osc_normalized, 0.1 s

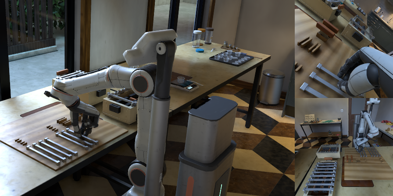R 495 -114 32, 0 0 -100, -2 -100 0, 5, tips 20 52 177, 33 79 178, 9 79 178, -14 57 91, -30 55 82. Base. Camera -575 1061 867, 49 -79 -38, -83 -55 8

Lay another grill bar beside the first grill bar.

[0.000, 0.000, 0.000, 0.000, 0.000, 0.000, 1.00, 0.000, 0.000, 0.000, 0.000, 0.000, 0.000, 0.000, 0.000, 0.000, 0.000, -0.001, -0.015, 0.001, 0.007, -0.014, 0.000, 0.000, 0.000]
